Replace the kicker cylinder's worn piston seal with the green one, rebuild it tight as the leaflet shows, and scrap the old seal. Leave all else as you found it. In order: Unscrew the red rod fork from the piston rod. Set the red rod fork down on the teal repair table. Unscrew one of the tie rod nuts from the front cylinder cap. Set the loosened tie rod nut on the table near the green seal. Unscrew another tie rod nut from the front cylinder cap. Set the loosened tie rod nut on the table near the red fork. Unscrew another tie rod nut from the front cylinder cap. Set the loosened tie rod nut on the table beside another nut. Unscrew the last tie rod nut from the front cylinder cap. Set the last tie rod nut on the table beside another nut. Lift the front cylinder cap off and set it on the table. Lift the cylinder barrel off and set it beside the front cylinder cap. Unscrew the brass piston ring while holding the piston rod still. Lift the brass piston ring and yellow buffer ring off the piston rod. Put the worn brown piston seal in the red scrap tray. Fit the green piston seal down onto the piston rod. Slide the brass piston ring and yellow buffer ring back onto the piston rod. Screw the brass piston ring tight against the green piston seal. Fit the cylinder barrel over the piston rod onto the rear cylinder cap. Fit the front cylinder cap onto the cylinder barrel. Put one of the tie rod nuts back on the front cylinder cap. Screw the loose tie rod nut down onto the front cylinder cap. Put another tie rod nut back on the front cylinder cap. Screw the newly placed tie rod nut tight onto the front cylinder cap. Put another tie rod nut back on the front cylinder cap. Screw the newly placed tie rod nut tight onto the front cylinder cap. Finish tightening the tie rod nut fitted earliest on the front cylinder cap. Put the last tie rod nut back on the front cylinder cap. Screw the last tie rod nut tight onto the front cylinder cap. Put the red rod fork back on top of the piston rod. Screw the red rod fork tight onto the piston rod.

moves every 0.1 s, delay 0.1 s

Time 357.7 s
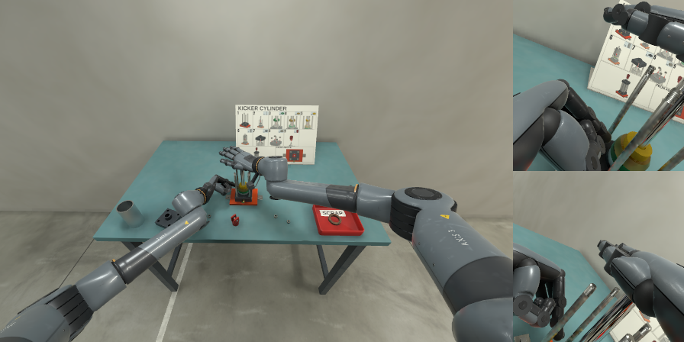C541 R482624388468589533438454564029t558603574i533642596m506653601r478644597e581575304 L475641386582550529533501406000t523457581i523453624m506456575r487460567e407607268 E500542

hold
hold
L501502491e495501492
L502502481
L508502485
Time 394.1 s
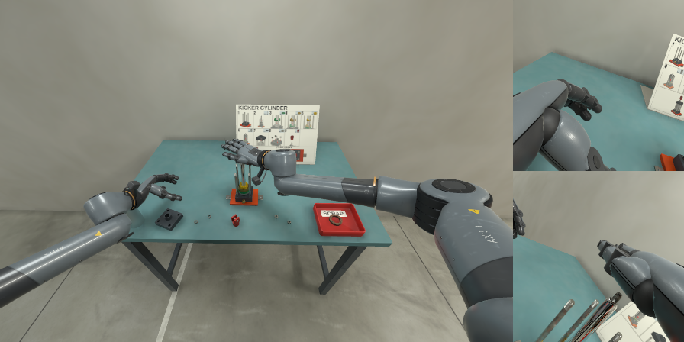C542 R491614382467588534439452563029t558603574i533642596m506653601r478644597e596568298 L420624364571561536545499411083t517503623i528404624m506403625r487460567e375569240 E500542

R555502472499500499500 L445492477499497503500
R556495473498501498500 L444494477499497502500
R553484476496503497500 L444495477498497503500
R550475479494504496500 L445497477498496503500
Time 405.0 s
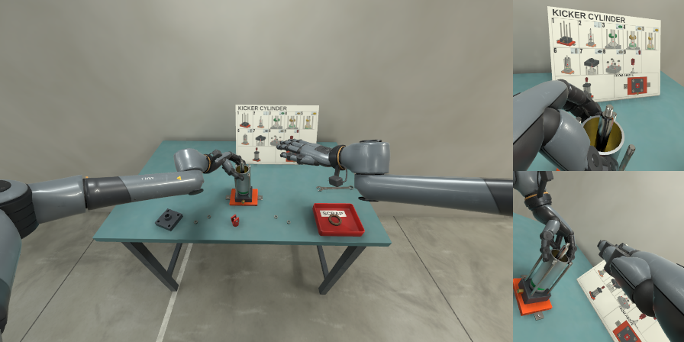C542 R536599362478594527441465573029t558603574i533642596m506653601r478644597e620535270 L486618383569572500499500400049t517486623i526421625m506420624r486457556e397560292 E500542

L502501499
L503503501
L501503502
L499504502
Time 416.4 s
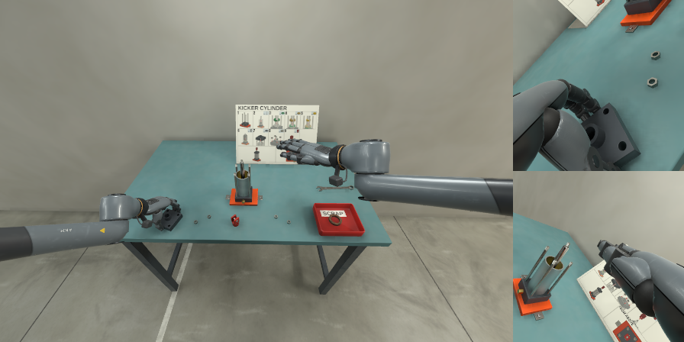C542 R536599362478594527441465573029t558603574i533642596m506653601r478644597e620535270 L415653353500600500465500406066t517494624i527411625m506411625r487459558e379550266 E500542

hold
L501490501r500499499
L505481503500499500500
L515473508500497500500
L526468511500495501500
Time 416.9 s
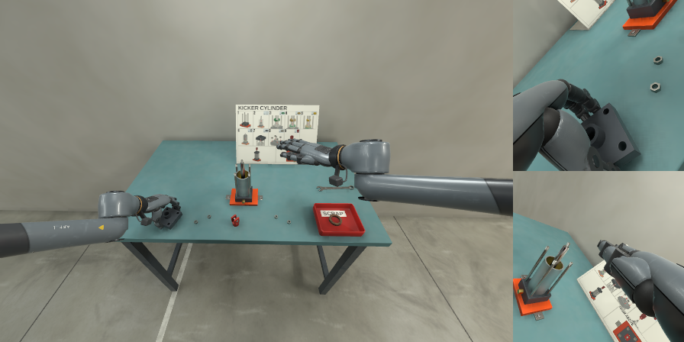C542 R536599362478594527441465573029t558603574i533642596m506653601r478644597e621535270 L417648354500600500466500406066t516494624i527411625m506411625r486457557e380545266 E500542

L534462516500494501500e507484511
L539458519500493500500e509485515
L541456520500492500500e512486519
L543456520500492500500
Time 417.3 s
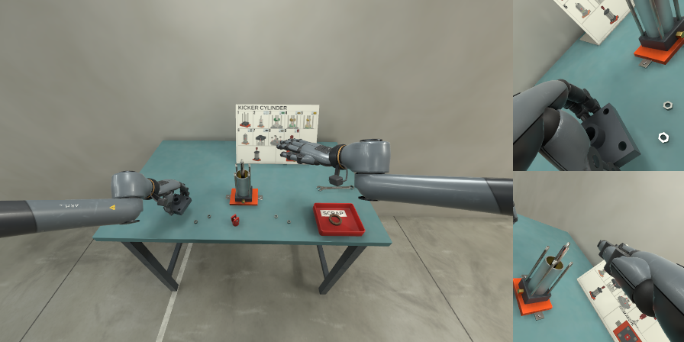C542 R536598362478594527441465573029t558603574i533642596m506653601r478644597e620535270 L432632361500600500476500403066t516494624i527411625m506411625r486457557e383539272 E500542

L542456520501492500500
L541456520501492500500
L541456519500492500500
L540458519500493501500e523486525
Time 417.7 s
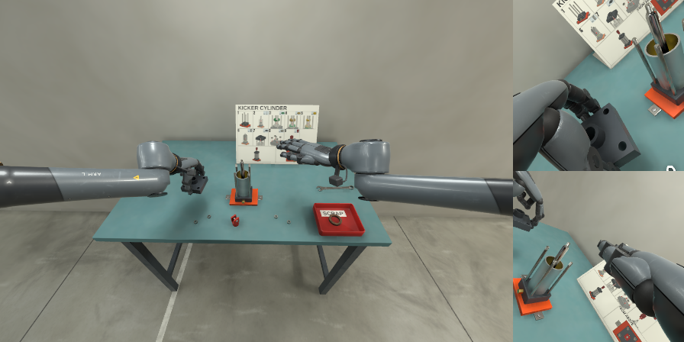C542 R536599362478594527441465573029t558603574i533642596m506653601r478644597e620535270 L450613370500600500488500401066t516494624i527411625m506411625r486457557e390534282 E500542

L536462517500494501500e524486523
L529468513501494500500e522486518
L521476510501496500500e516492513
L514484506501498500500e512494509
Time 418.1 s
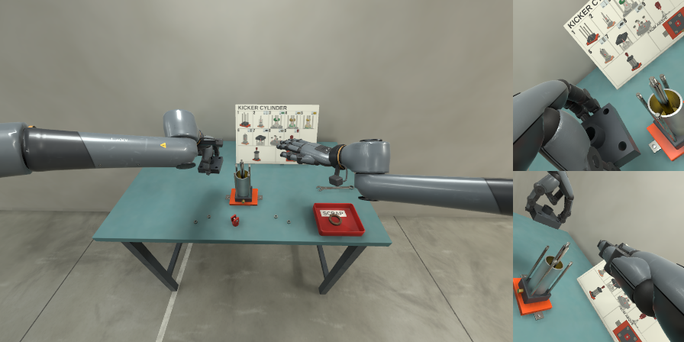C542 R536598362478594527441465573029t558603574i533642596m506653601r478644597e620535270 L464598376500600500497500400066t516494624i527411625m506411625r486457557e399529290 E500542

L507491503e507497505
L502496501500499500500
hold
hold
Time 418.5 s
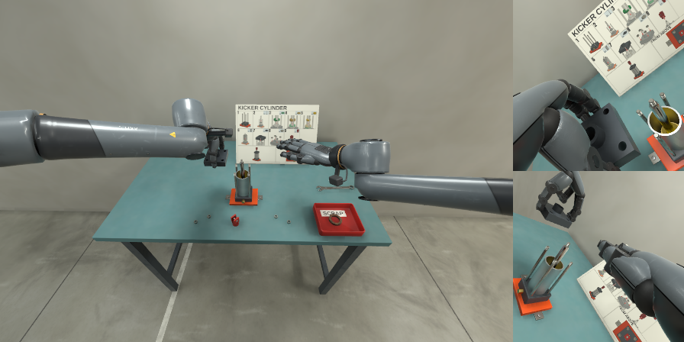C542 R536598362478594527441465573029t558603574i533642596m506653601r478644597e620535270 L467595378500600500499500400066t516494624i527411625m506411625r486457557e401528291 E500542

L507499501
L515499503
L525500506
L532500508
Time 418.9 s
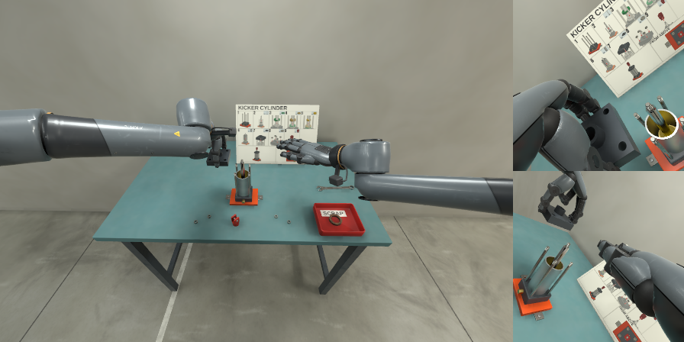C542 R536598362478594527441465573029t558603574i533642596m506653601r478644597e620535270 L471595379500600500499500400066t516494624i527411625m506411625r486457557e405529295 E500542

L535500508
L534500508t503475498e525501516
L525504505501500499500e520502512
L515509503
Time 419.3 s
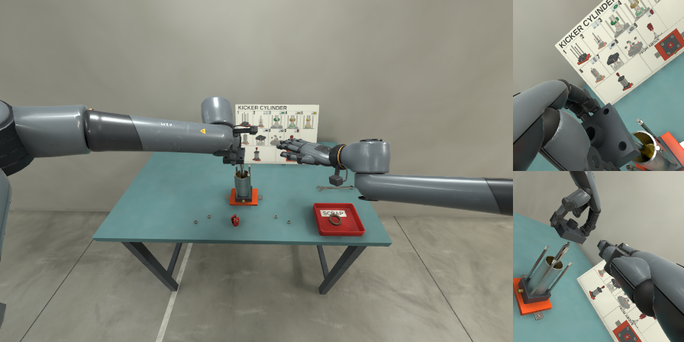C542 R536599362478594527441465573029t558603574i533642596m506653601r478644597e620535270 L486596382500600500499500400066t517494624i527411625m506411625r486457557e415530302 E500542

L505511501
L501510500500500500500
hold
L500501499
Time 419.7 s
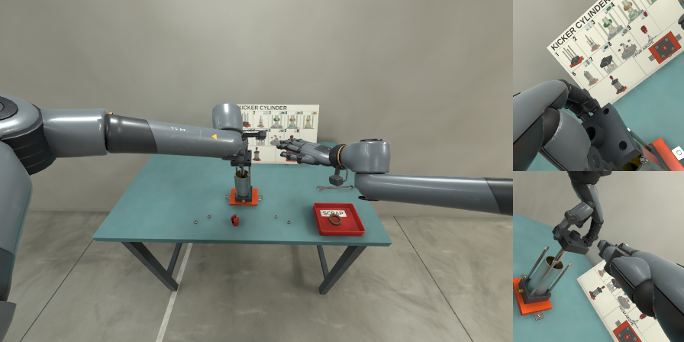C542 R536598362478594527441465573029t558603574i533642596m506653601r478644597e620535270 L488601383500600500499500400066t517494624i527411625m506412625r486457557e417532303 E500542

hold
hold
hold
hold
L500500500
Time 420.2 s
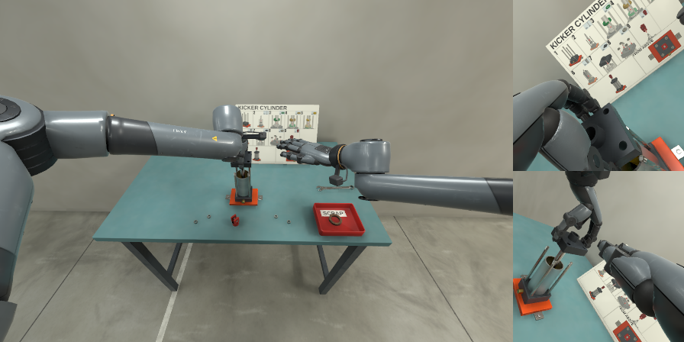C542 R536598362478594527441465573029t558603574i533642596m506653601r478644597e620535270 L488601383500600500499500400066t517494624i527411625m506412625r486457557e417532303 E500542

L500502500
L500504499
L500505499
L500505499
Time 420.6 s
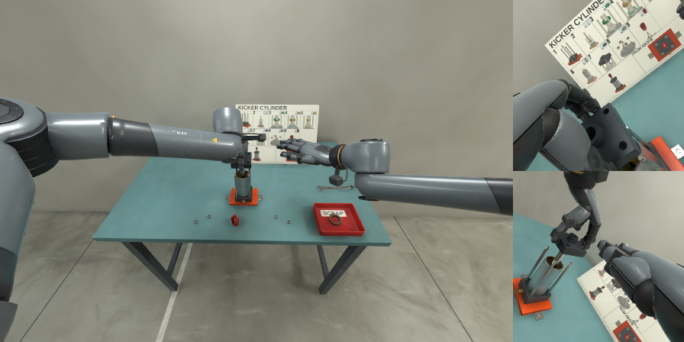C542 R536598362478594527441465573029t558603574i533642596m506653601r478644597e620535270 L488603383500600500499500400066t517494624i527411625m506412625r486457557e417533303 E500542

L500505500
L500505500
L500505500
L500504500
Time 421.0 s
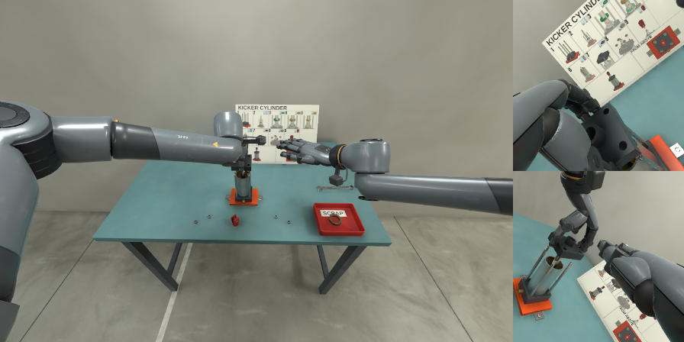C542 R536598362478594527441465573029t558603574i533642596m506653601r478644597e620535270 L488606383500600500499500400066t517494624i527411625m506412625r486457557e417535304 E500542

L500504500
L500504500
L500505499
L500505499
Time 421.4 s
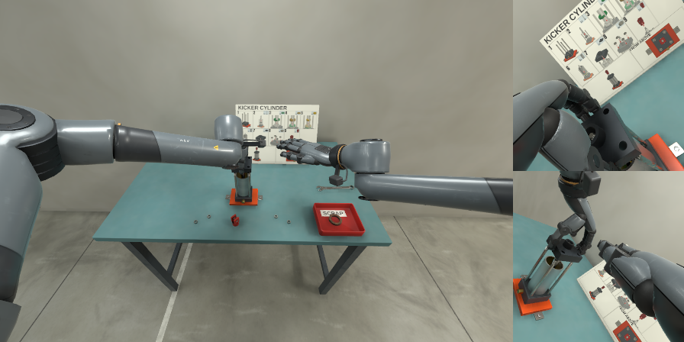C542 R536598362478594527441465573029t558603574i533642596m506653601r478644597e620535270 L488608383500600501499501400066t517494624i527411625m506412625r486457557e417536304 E500542

L500505500t501475498
L500505500
L500504500
L500505499
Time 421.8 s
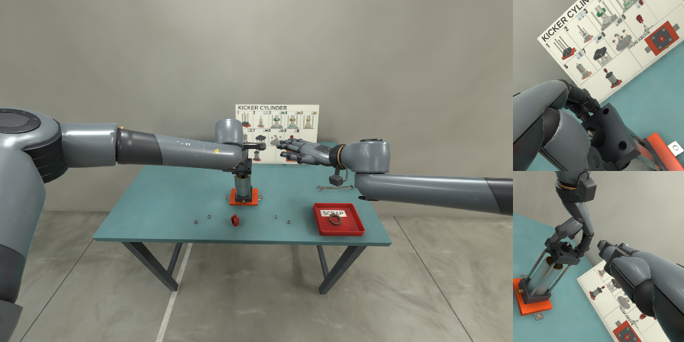C542 R536598362478594527441465573029t558603574i533642596m506653601r478644597e620535270 L488610383500600501499501400066t517494624i527411625m506412625r486457557e417537305 E500542

L500499500
hold
hold
hold
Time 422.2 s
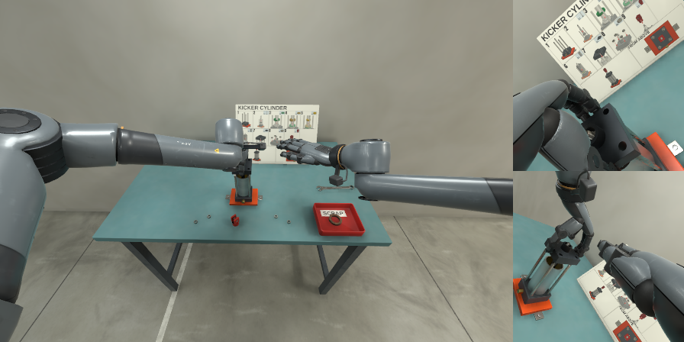C542 R536598362478594527441465573029t558603574i533642596m506653601r478644597e620535270 L488610383500600500499500400066t517494624i527412625m506412624r486457557e417537305 E500542

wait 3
L500498500
L499499500500498500500
L498499499500497499500
L499500498
L501501498500499500500
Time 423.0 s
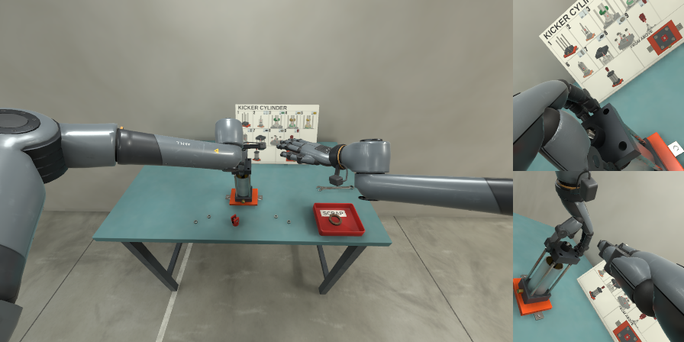C542 R536598362478594527441465573029t558603574i533642596m506653601r478644597e620535270 L488610383501600500502500400066t517494624i527412625m506412624r486457557e417537304 E500542

L502501499500501501500
L502500500500503500500
L501500501500504500500
L499500501500504500500
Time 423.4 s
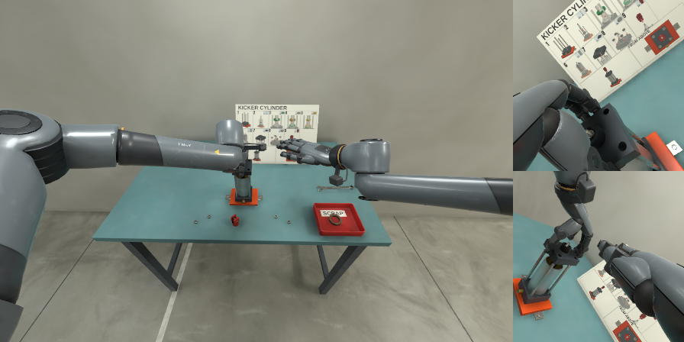C542 R536598362478594527441465573029t558603574i533642596m506653601r478644597e620535270 L488610383501600500498500400066t517494624i527412625m506412624r486457557e417538304 E500542

L498500500
L498500500
L499501499500499500500
L500501498500497500500
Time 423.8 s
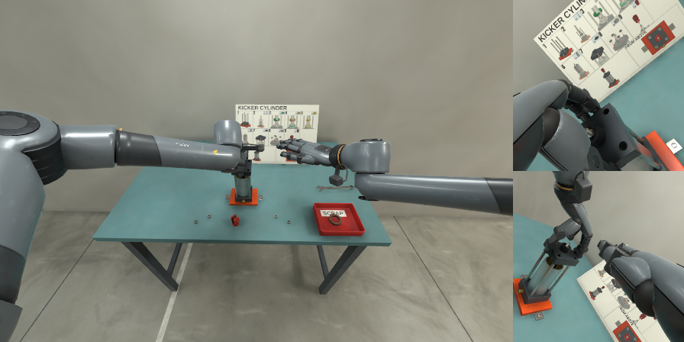C542 R536598362478594527441465573029t558603574i533642596m506653601r478644597e620535270 L488611383501600500497500400066t517494624i527412625m506412624r486457557e416538304 E500542

L502501499500496500500
L502500500500497500500
L501499500500499500500
L500499500500502500500
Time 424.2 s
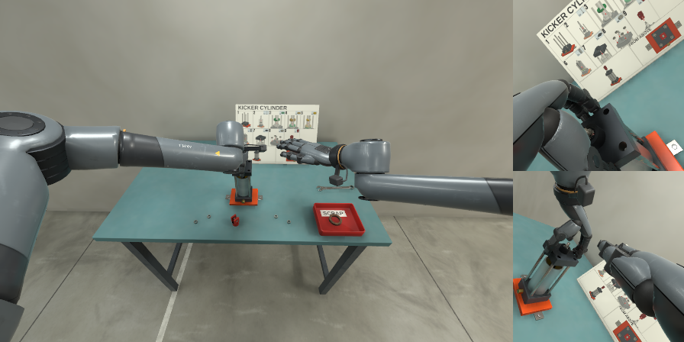C542 R536598362478594527441465573029t558603574i533642596m506653601r478644597e620535270 L488611383501600500501500400066t517494624i527412625m506412624r486457557e417538305 E500542

hold
hold
hold
L499500499
L500502499
